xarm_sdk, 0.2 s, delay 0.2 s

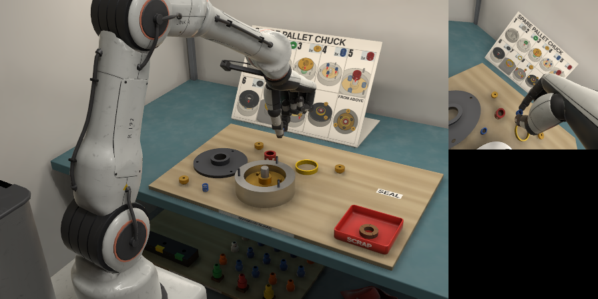R 691 -13 122, 1 1 -100, 100 8 1, 2, tips 21 50 176, 23 83 178, 9 62 96, -14 59 85, -30 58 77. Base. Camera -450 -595 776, 72 49 -49, 53 -85 -6
arm.set_servo_cartesian([690.5, -12.5, 121.5, 179.6, -0.3, 94.5])
arm.set_gripper_position(10)
arm.move_thumb(21.4, 49.8, 176.4)
arm.move_index(22.7, 82.8, 178.4)
arm.move_middle(9.3, 62.5, 95.9)
arm.move_ring(-14.3, 58.6, 85.2)
arm.move_little(-30.5, 57.7, 77.1)
base.move(0.0, 0.0, 0.0)

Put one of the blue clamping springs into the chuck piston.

arm.set_servo_cartesian([639.3, -8.9, 120.2, 180.1, -0.1, 79.8])
arm.set_gripper_position(0)
arm.move_thumb(22.4, 56.8, 175.4)
arm.move_index(23.7, 75.8, 176.4)
arm.move_middle(9.1, 63.9, 90.5)
arm.move_ring(-14.2, 60.3, 80.4)
arm.move_little(-30.7, 58.8, 73.6)
